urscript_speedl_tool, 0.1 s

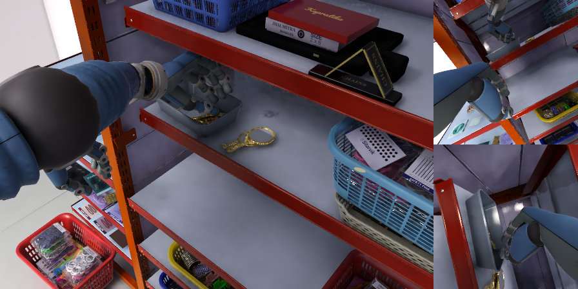R -11 588 900, 69 71 13, 12 -30 95, 21, tips 26 51 198, 38 98 200, 7 99 200, -22 99 194. L -346 772 783, 34 92 20, -64 39 -67, 40, tips 26 -42 198, 37 -107 200, 7 -107 199, -22 -108 193. Camera 974, 0 63 77, 100 0 0

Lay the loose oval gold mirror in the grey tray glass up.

speedl(in_tool([-0.012, -0.174, -0.121, 0.00, 0.00, 0.00]), a=5) # right
rq_move(219) # right
set_thumb([0.000, 0.000, 0.000]) # right
set_index([0.000, 0.000, 0.000]) # right
set_middle([0.000, 0.000, 0.000]) # right
set_ring([0.000, 0.000, 0.000]) # right
speedl(in_tool([0.001, 0.002, -0.003, 0.00, 0.00, 0.00]), a=5) # left
rq_move(190) # left
set_thumb([0.000, 0.000, 0.000]) # left
set_index([0.000, 0.000, 0.000]) # left
set_middle([0.000, 0.000, 0.000]) # left
set_ring([0.000, 0.000, 0.000]) # left
